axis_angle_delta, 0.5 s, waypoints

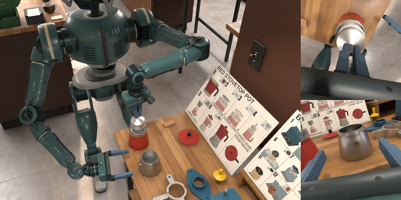R 524 -28 56, 15 99 -1, 99 -15 -1, 102. L 392 61 183, 1 0 -100, 18 -98 0, 8. Base. Camera 1219 -190 1035, -70 26 -67, 35 94 0

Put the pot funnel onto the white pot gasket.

right position: 0.8 4.2 -0.6
left position: -0.1 0.1 -2.5; rotation: 0.01 -0.54 -0.84 0.1; gripper: 0.0
base: 0.0 0.0 0.0
